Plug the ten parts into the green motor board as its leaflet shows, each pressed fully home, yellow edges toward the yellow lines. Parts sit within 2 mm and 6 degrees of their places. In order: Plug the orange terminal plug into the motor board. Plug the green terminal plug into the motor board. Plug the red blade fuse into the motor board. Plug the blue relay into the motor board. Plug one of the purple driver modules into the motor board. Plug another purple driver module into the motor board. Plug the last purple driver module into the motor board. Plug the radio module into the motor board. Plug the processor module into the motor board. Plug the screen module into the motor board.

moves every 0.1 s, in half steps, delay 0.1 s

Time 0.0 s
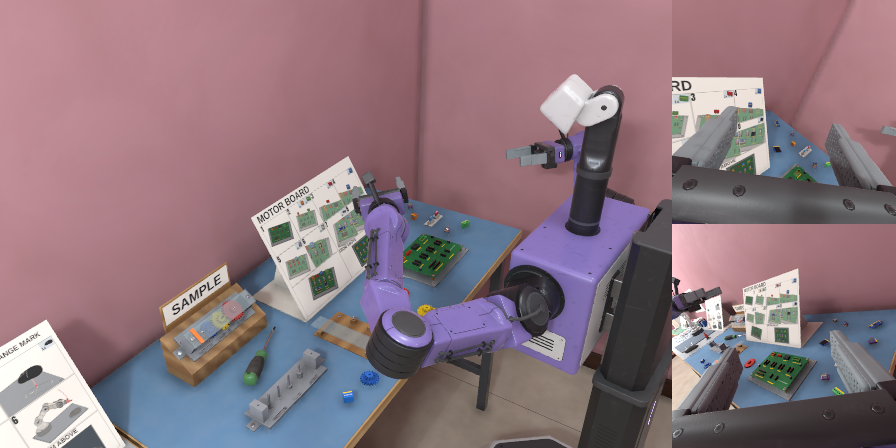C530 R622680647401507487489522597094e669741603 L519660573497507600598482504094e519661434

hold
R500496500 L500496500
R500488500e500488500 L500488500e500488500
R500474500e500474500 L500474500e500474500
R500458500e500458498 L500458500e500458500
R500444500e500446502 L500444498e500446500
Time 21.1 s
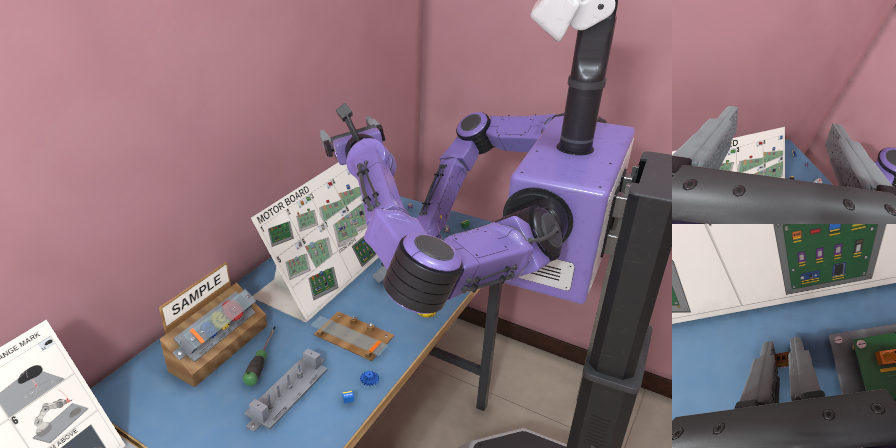C530 R521738588449578536558500582016e589651626 L501617558480507598596482521094e526617422

R500512500
R500508502
hold
hold
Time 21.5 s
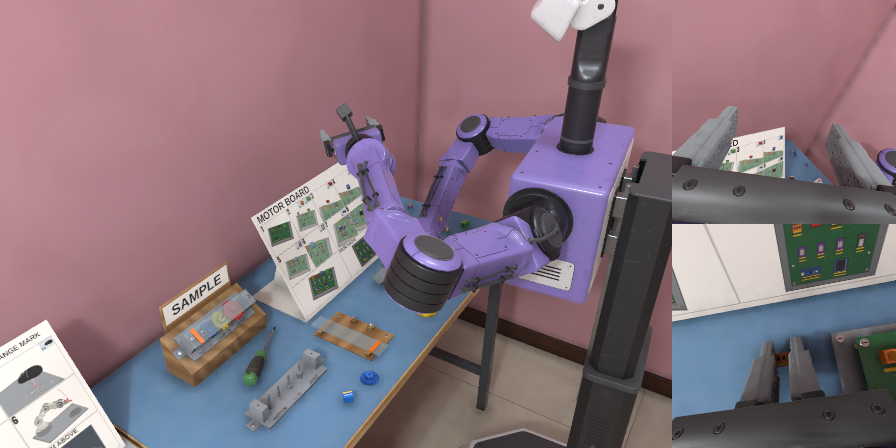C530 R520739588449578536558500582016e589652626 L501617558480507598596482521094e526617422

R500500500
hold
hold
hold
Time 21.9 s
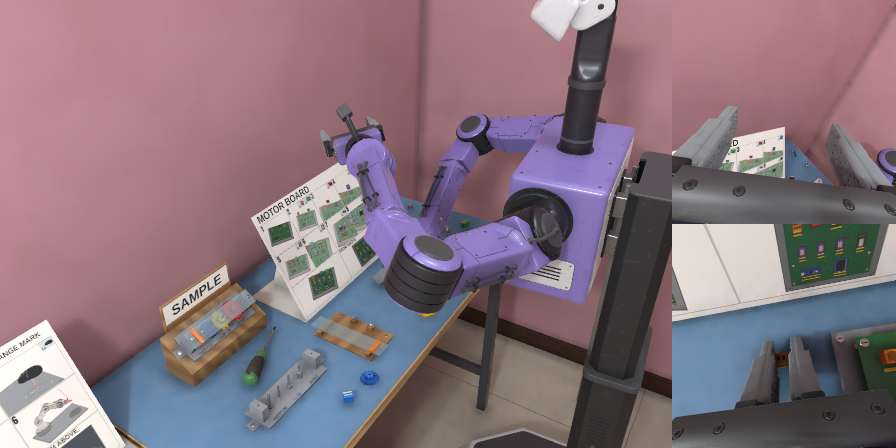C530 R520739588449578536558500582016e589651626 L501617558480507598596482521094e526617422

hold
hold
R500500502500500500515
hold
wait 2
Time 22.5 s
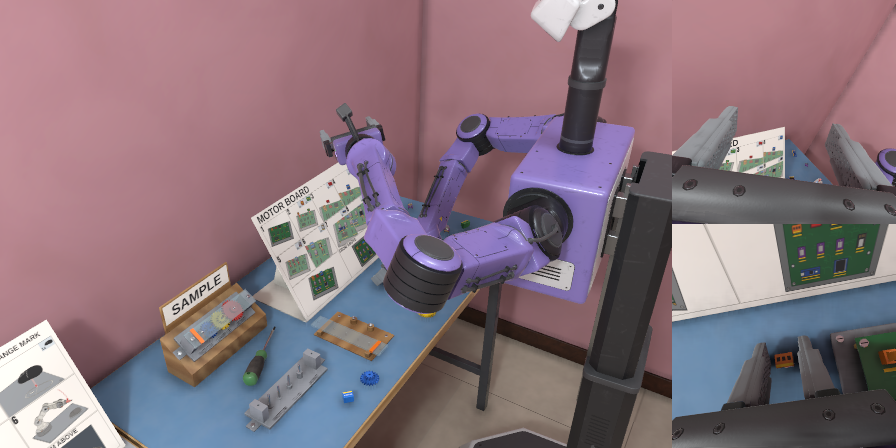C530 R521739588449578536558500582031e589651626 L501617558480507598596482521094e526617422

R500498502500500500504
R500482500
R500464500
R500452500
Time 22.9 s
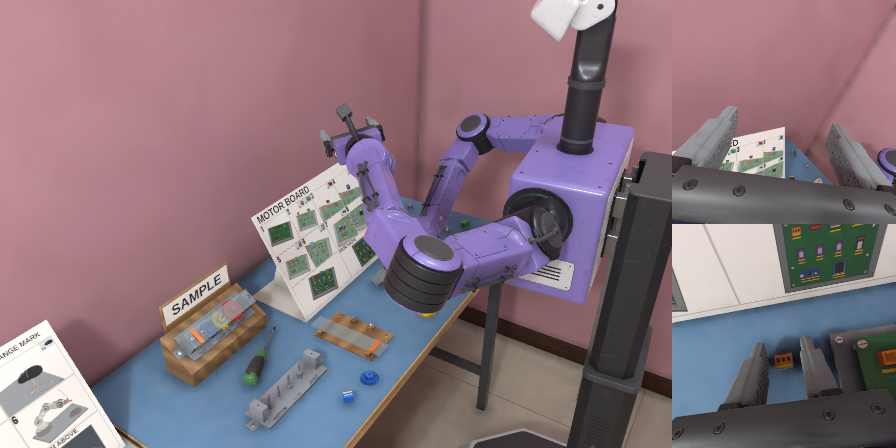C530 R520738588449578536558500582035e589651626 L501617558480507598596482521094e526617422

R500454500
R500468500
R500482500
hold
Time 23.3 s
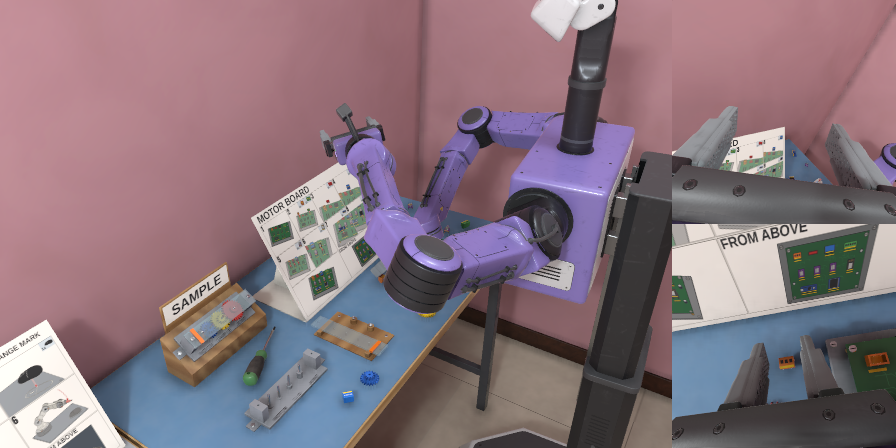C530 R520732588449578536558500582035e590647628 L501617558480507598596482521094e526617422

hold
hold
R500516498500502500497
R502530496
R502536496500502500497
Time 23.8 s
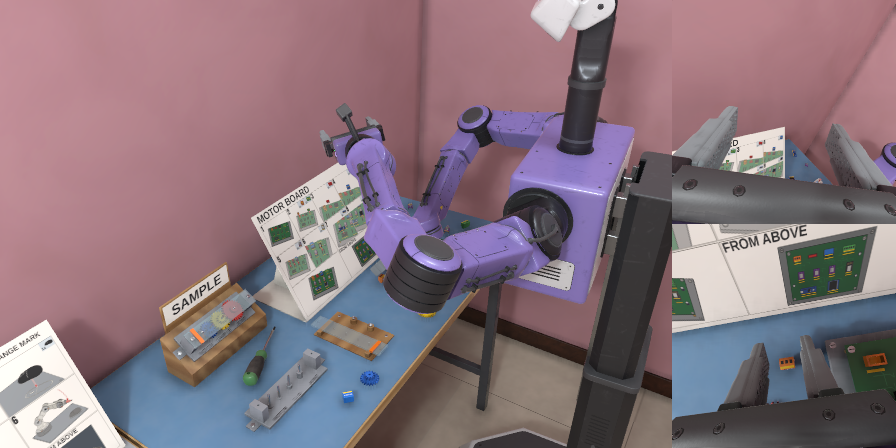C530 R520732588449578536558500582033e590647628 L501617558480507598596482521094e526617422

R500528498
R500518500500500500497
hold
R500504500500500500497
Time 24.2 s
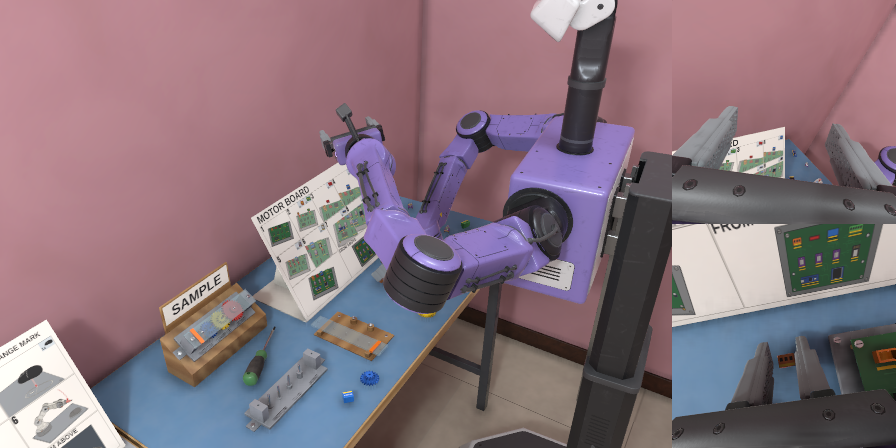C530 R520736587450578537558500581027e589650626 L501617558480507598596482521094e526617422

hold
R500500500500500500497
hold
R502500500500500500497
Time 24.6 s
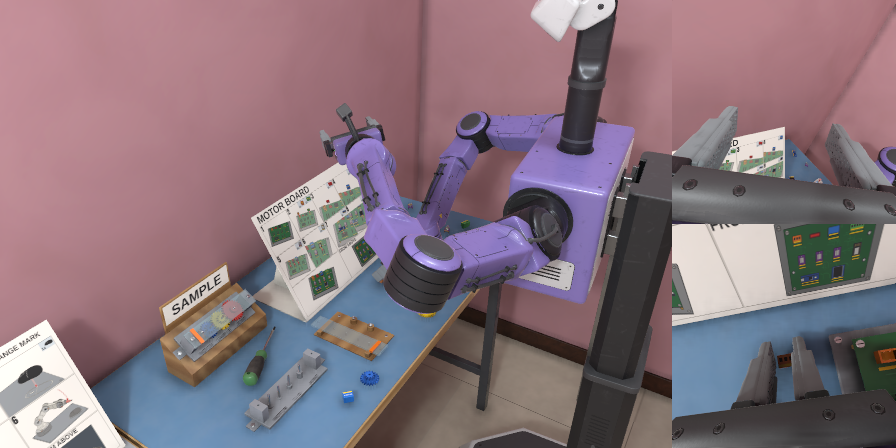C530 R520737588450578537558500581021e589650626 L501617558480507598596482521094e526617422

hold
R502500500500500500497
hold
hold
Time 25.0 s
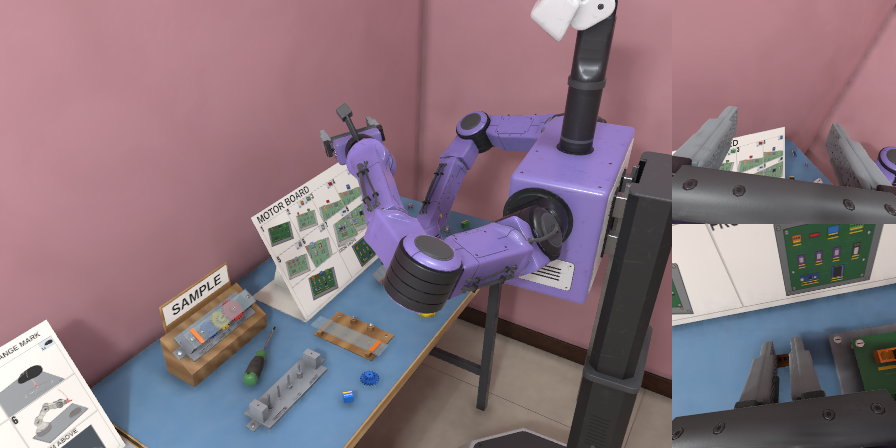C530 R521737588450578537558500581017e589650626 L501617558480507598596482521094e526617422

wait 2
R500476502500500500492
R504452504500500500492
R520428522500500500492
R538420542
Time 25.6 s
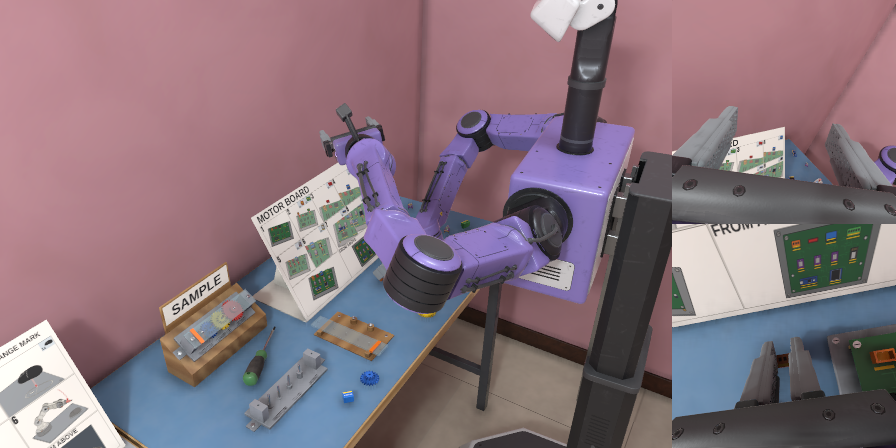C530 R521734588450578537558500581016e590648627 L501617558480507598596482521094e526617422

R558436566
R571462579500500500500
R571490577
R562510566
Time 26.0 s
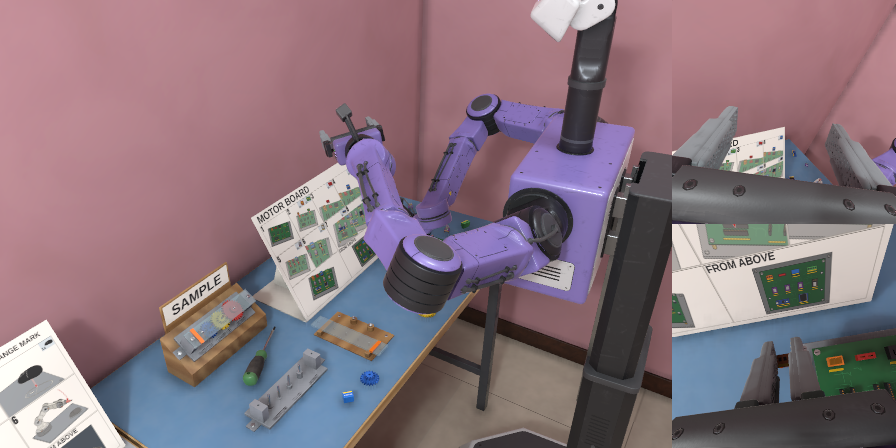C530 R528724596449578536558500581016e599640636 L501617558480507598596482521094e526617422

R542524544500500500500
R524530524
R511524509
hold
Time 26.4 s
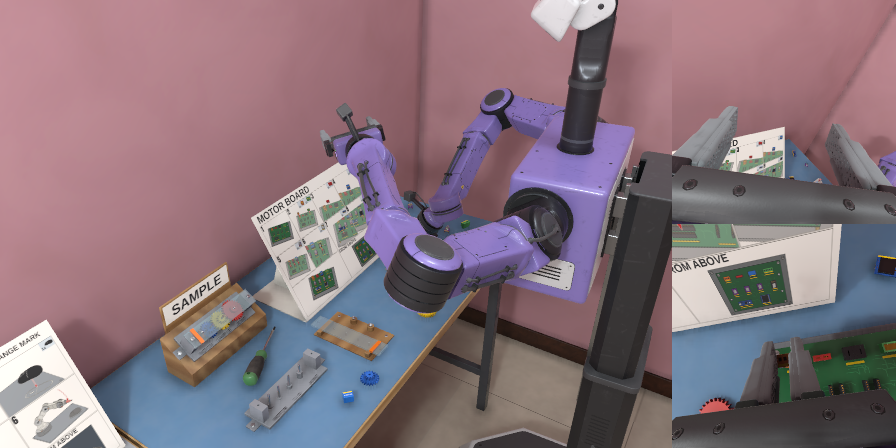C530 R536726604449578536558500581016e608640641 L501617558480507598596482521094e526617422

hold
hold
hold
R500504502
R500506502
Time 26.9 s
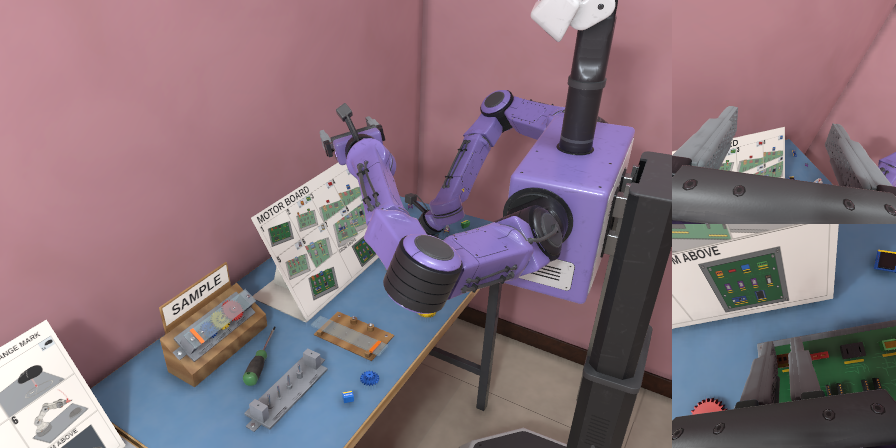C530 R536728605449578536558500581016e608641641 L501617558480507598596482521094e526617422

R500508502
R500510500
R500512500
R500514500
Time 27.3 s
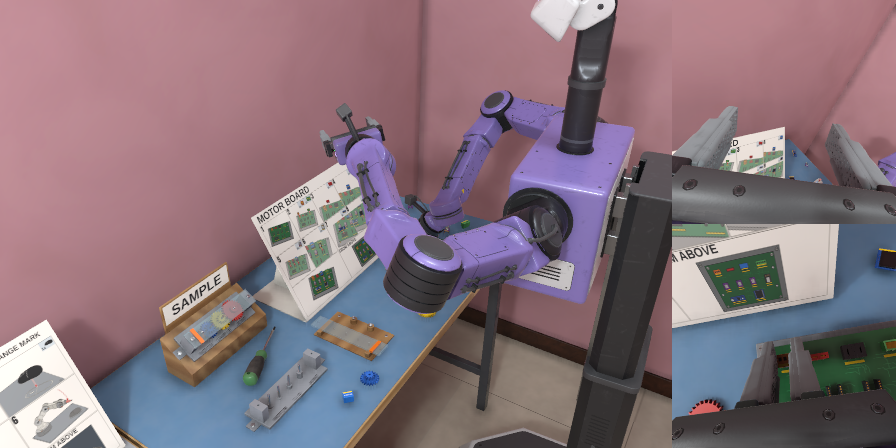C530 R536729605449578536558500581016e608641641 L501617558480507598596482521094e526617422

hold
hold
hold
hold
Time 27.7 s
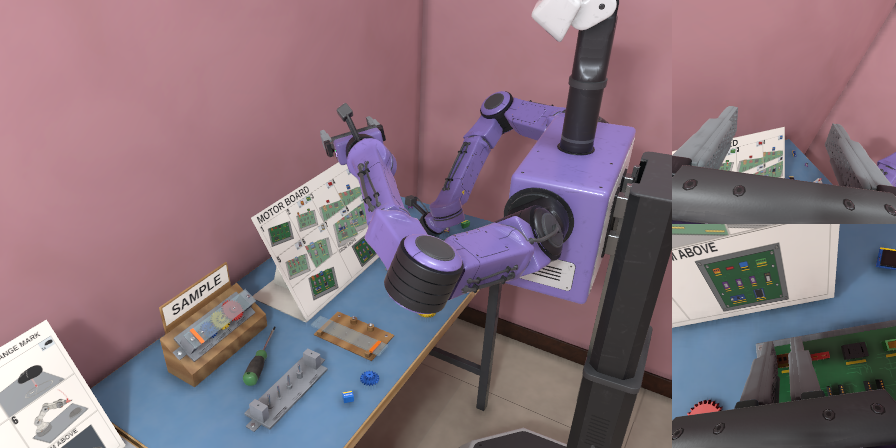C530 R536730605449578536558500582016e608642641 L501617558480507598596483521094e526617422

R502500500
R502492500
hold
R502494500
R502500500
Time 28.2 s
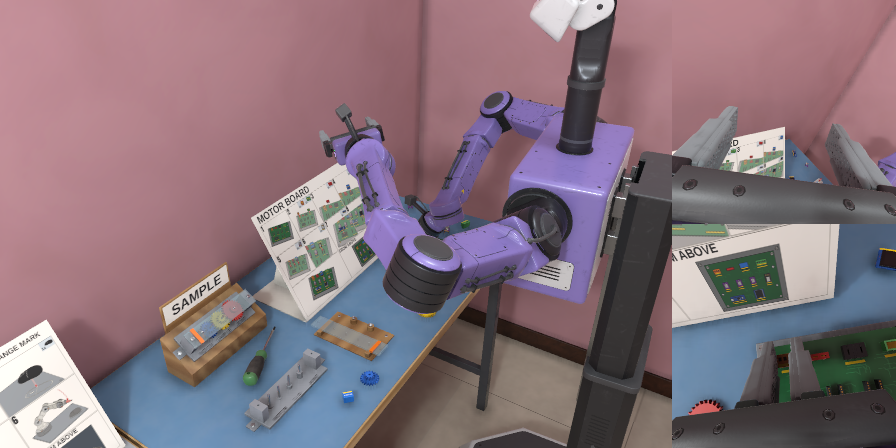C530 R536729605449578536558500581016e608641641 L501617558480507598596482521094e526617422

R502506500
R500510500
R502514500
R502512498
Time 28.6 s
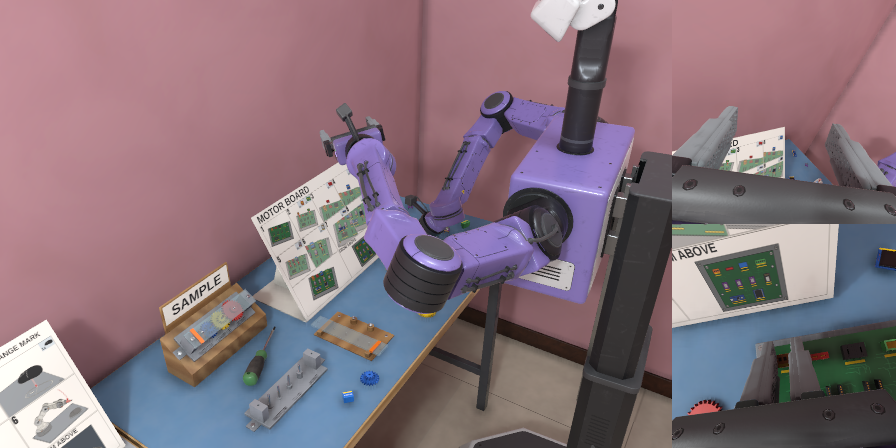C530 R536729605449578536558500581016e608642641 L501617558480507598596482521094e526617422

hold
hold
hold
R502518500
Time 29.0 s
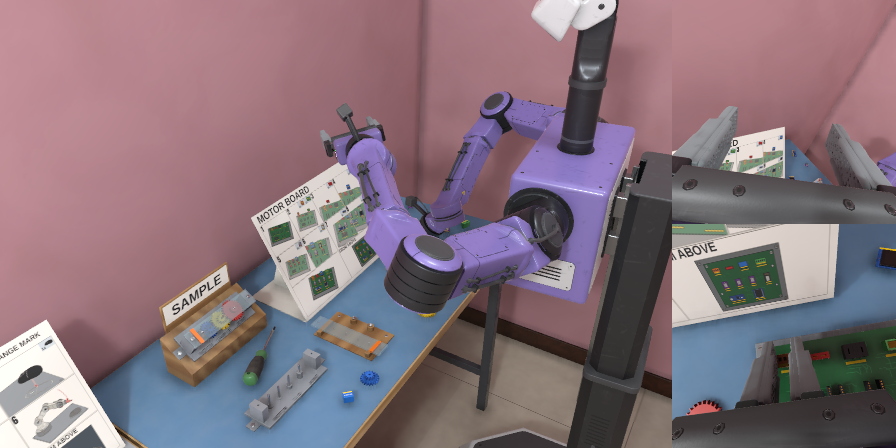C530 R536730605449578537558500581016e608642641 L501617558480507598596482521094e526617422

R502524500
R502526500
R502522500
hold
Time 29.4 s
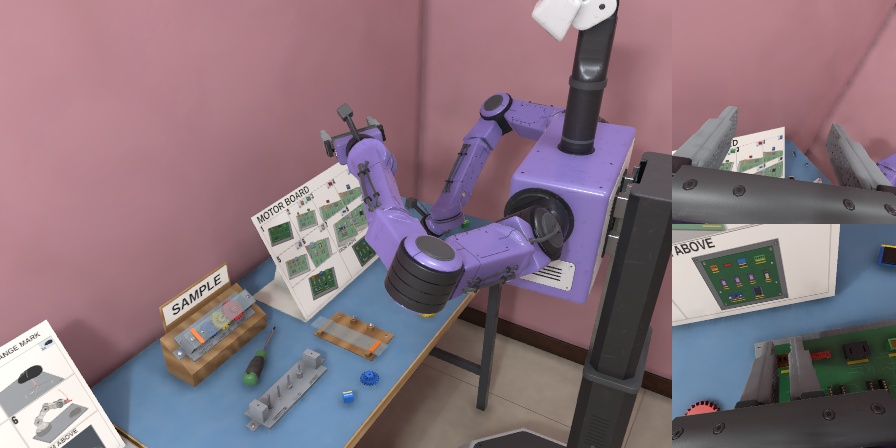C530 R536731605448577537558500581016e607643641 L501617558480507598596483521094e526617422

hold
R502510500
R502504500498498498511
R502502500
hold
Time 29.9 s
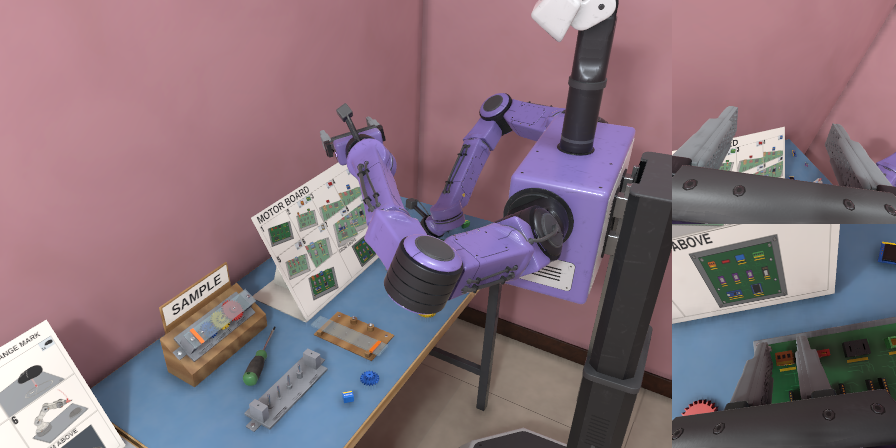C530 R537732605449578536558500582027e607643640 L501617558480507598596482521094e526617422

hold
R502494498
R500486500
R502474502500500500504
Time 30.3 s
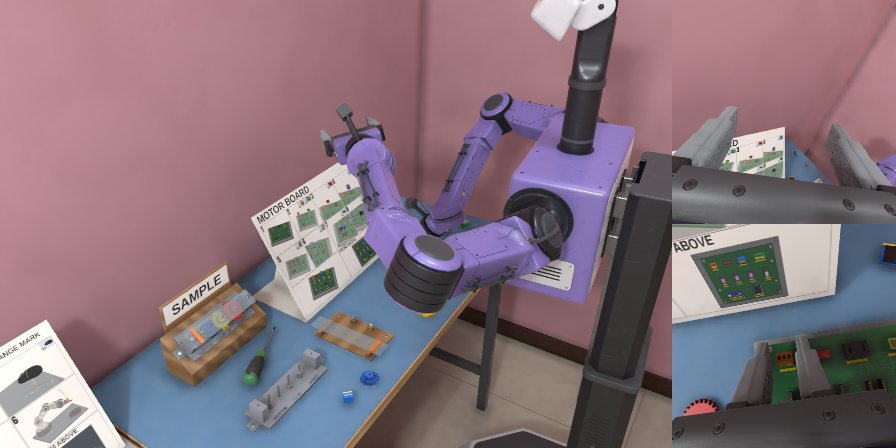C530 R537731605449578536557500582027e608643641 L501617558480507598596482521094e526617422

R513466515500492498500
R528466527500480498500
R548474547500468496500
R565482560499458494500
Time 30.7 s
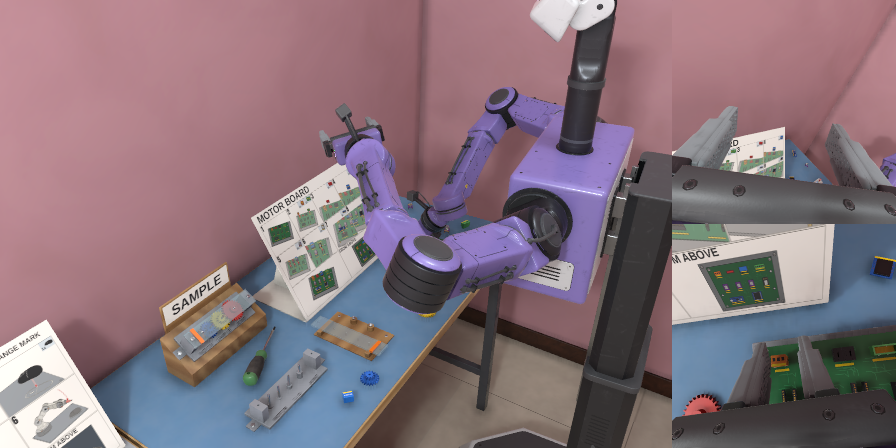C530 R539726607447578533553499585031e612640643 L501617558480507598596482521094e526617422

R576488571499452494500
R581494574499448494500
R583498574501446494500
R584498572501446494500
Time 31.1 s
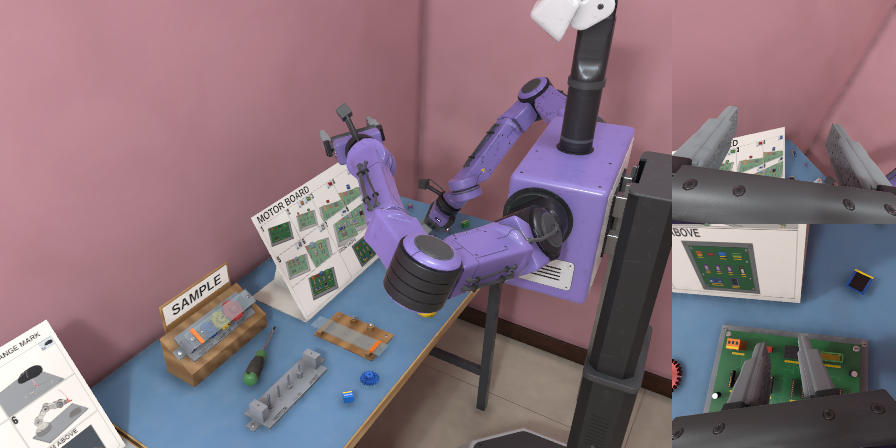C530 R550725618444581519530498596031e635635648 L501617558480507598596482521094e526617422

R582498570498448496500
R576500567498452496500
R572500565498454498500
R570500563498454498500
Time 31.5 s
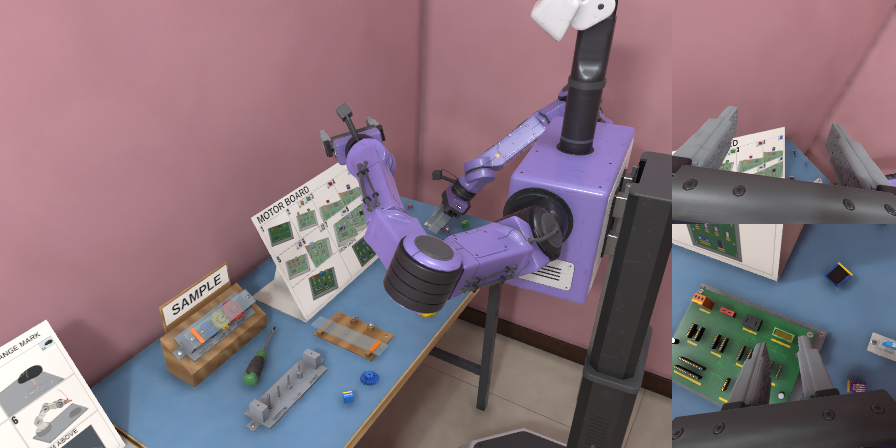C530 R564725629444583503503498600031e662636645 L501617558480507598596482521094e526617422

R572502563498452496500
R578504566498448496500
R582506568498446496500
R586508572498444496500
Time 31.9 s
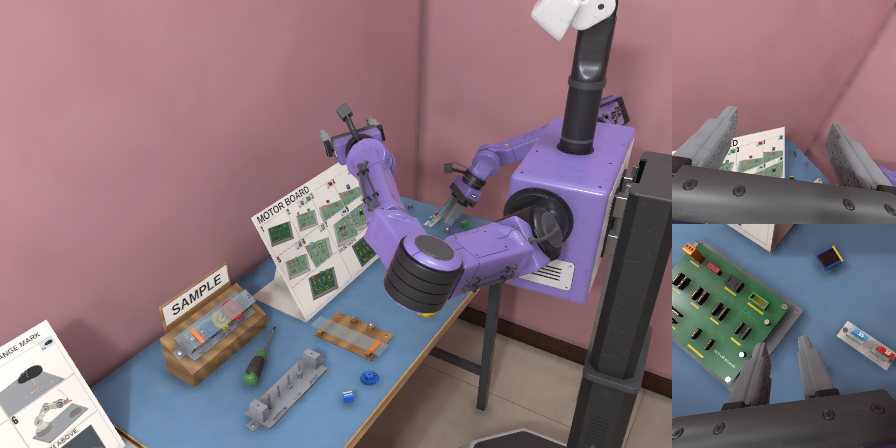C530 R575725640447584489478498598031e679645636 L501617558480507598596482521094e526617422

R582512570500446496500
R574518563500450496500
R560526550500460496500
R537530532500472496500
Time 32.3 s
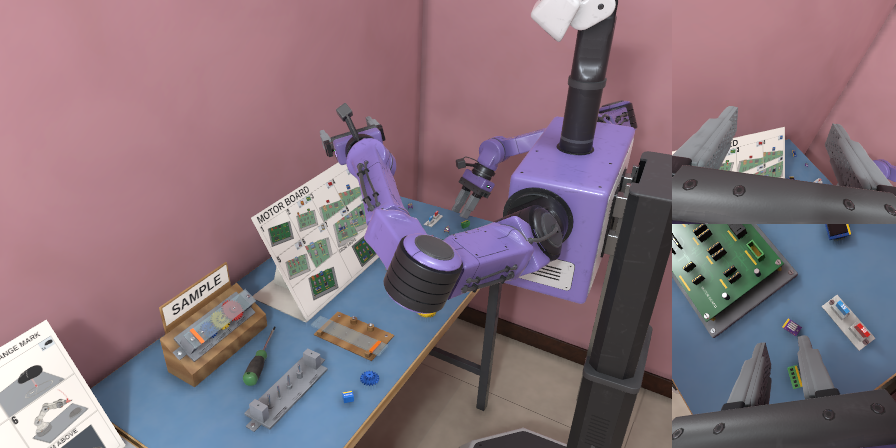C530 R588727650453585475452499588031e684647633 L501617558480507598596482521094e526617422

R521530516
R509520507500492498500
R504512502
hold
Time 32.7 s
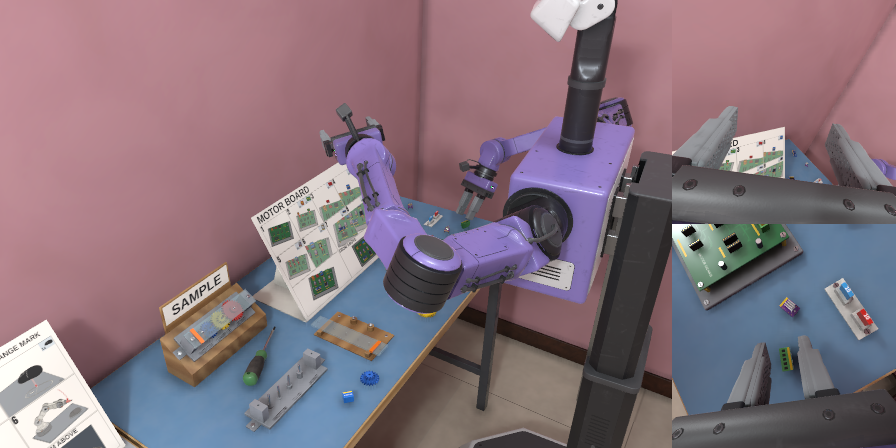C530 R591731653457585471444500583031e681646635 L501617558480507598596482521094e526617422

hold
R500500500
hold
R500506500500500500497
R502522498
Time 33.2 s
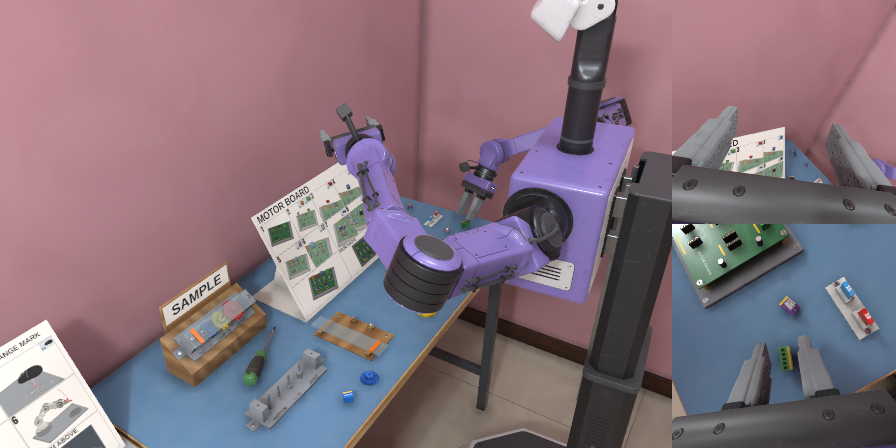C530 R591732653457585471444500583031e681646635 L501617558480507598596482521094e526617422

R502532498500498500497
R502532498
R500524500500500500497
hold
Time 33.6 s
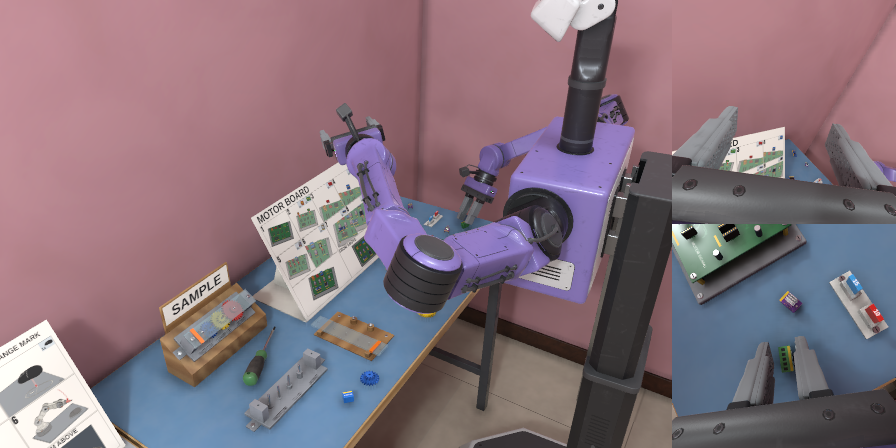C530 R591736653457585470443500582022e678644637 L501617558480507598596482521094e526617422

R500506500500500500497
hold
R500500500500500500497
hold
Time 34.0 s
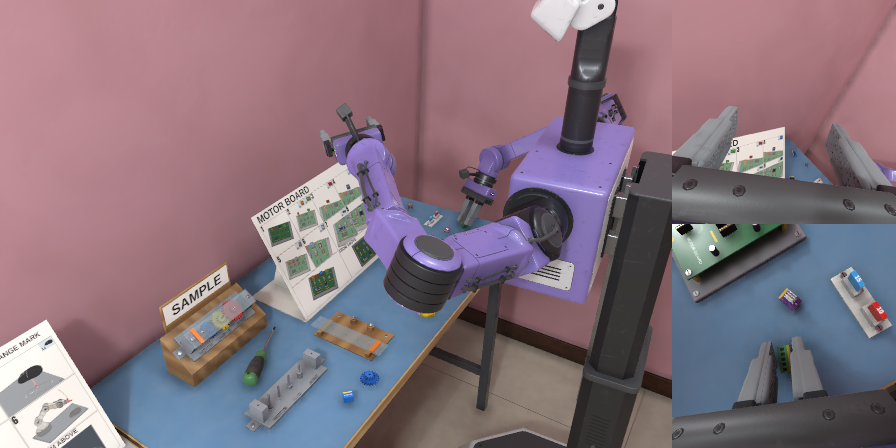C530 R591737653457585470443500582016e677644638 L501617558480507598596482521094e526617422

R500500500500500500497
hold
R500500500500500500497
hold
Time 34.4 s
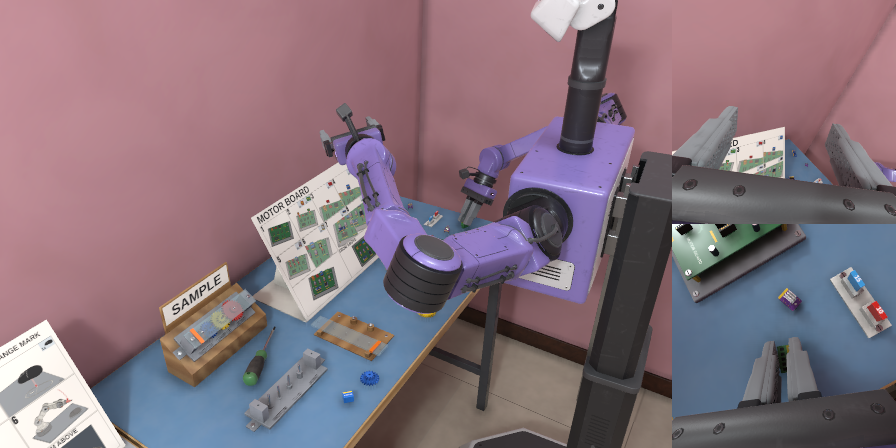C530 R591737653457585470443500582013e677644638 L501617558480507598596482521094e526617422

hold
hold
R498484498500506500494
R498470500500514500500
R496460500500526500500
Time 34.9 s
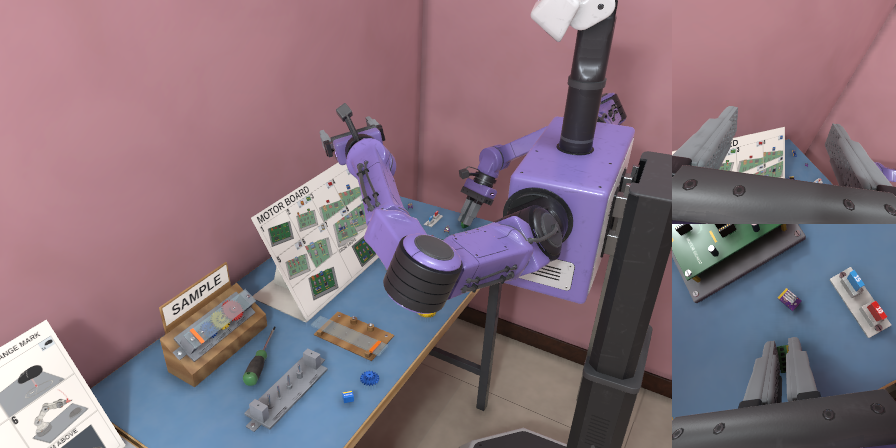C530 R591736653457585471445500583012e679645636 L501617558480507598596482521094e526617422

R492460501500538500500
R488466499500546500500e537512469
R484470497500550500500
R478474494500552500500
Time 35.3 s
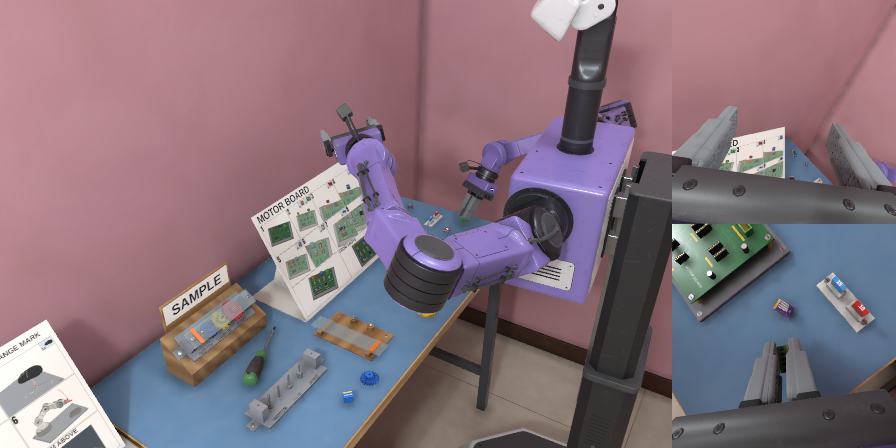C530 R590731653453585478459500591012e684648632 L501617558480507598596482521094e526617422

R477476492500554500500
R475480490500554500500
R475482488500554500500
R473486487500552500500
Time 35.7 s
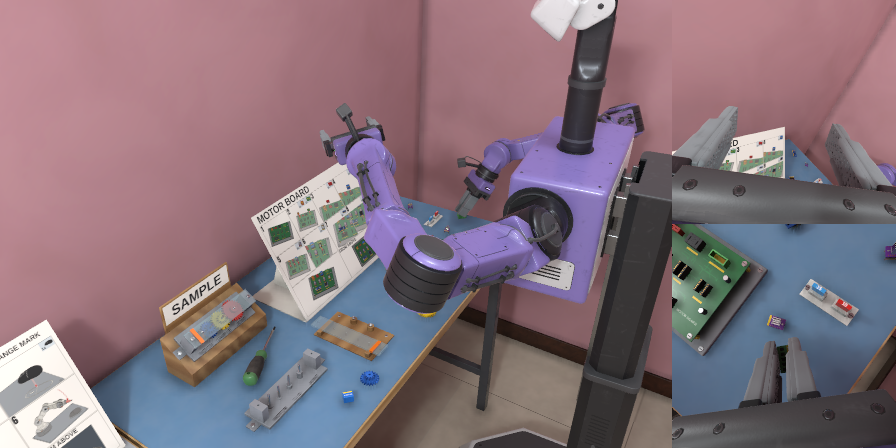C530 R587727652449586492486500599012e688648629 L501617558480507598596482521094e526617422

R473488487500552500500
R471490487500552500500
R473490487502554502500
R473490487502554502500
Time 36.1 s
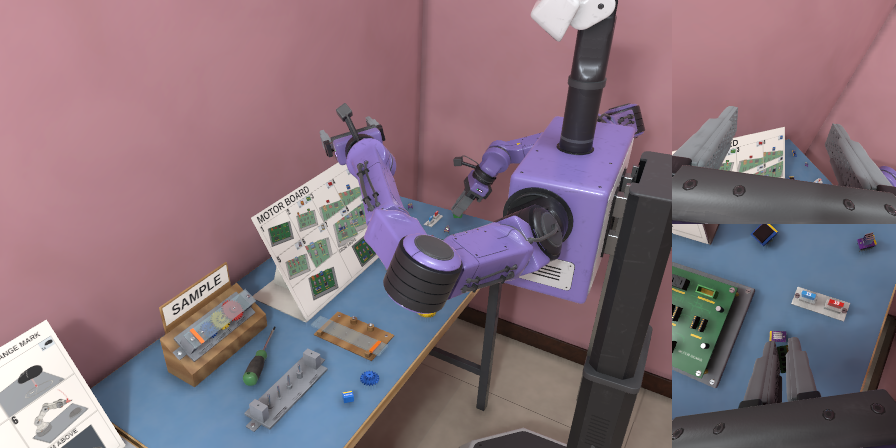C530 R582725650450586508517500599012e687648630 L501617558480507598596482521094e526617422

R473492487502554502500
R473494485500554500500
R473496485500554500500
R475496486500554500500
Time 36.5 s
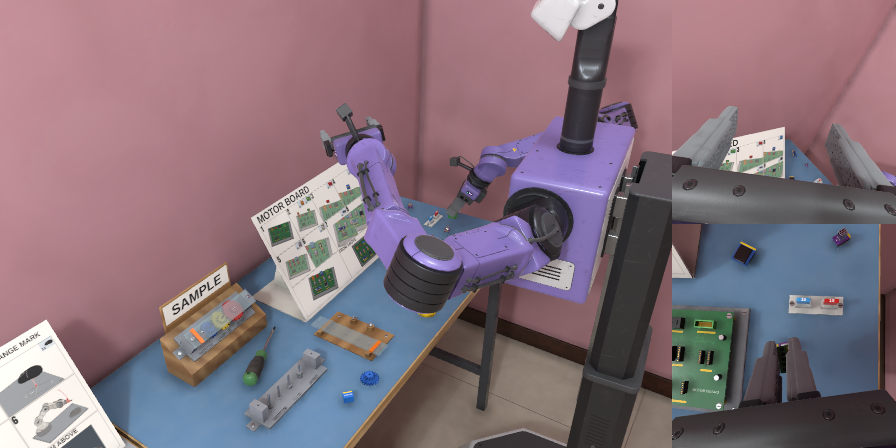C530 R578724647454586523544500590012e681647635 L501617558480507598596482521094e526617422

R475496486500554502500
R477496486500554500500
R477498486500554500500
R477500484500554500500
